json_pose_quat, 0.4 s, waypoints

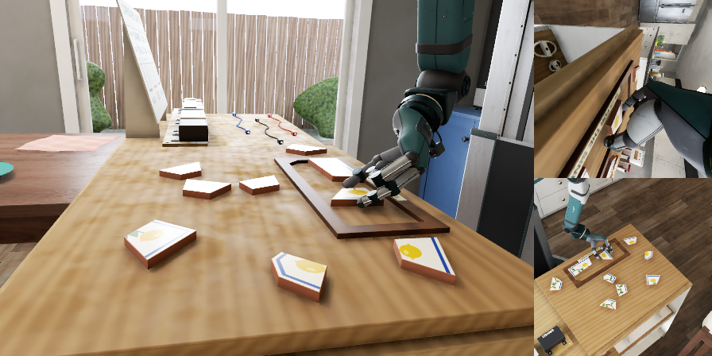R 461 216 33, 76 -17 -63, 22 98 0, 40, tips 15 9 125, 15 83 126, 6 43 74. Camera 726 674 203, -26 -92 -29, -96 26 3
{"arm": {"position": [0.461, 0.216, 0.033], "rotation": [0.430, 0.098, 0.896, -0.049], "gripper": 0.040, "thumb": [0.015, 0.009, 0.125], "index": [0.015, 0.083, 0.126], "middle": [0.006, 0.043, 0.074]}}

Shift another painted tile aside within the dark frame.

{"arm": {"position": [0.460, 0.216, 0.030], "rotation": [0.429, 0.099, 0.896, -0.050], "gripper": 0.032, "thumb": [0.015, 0.013, 0.125], "index": [0.015, 0.076, 0.126]}}
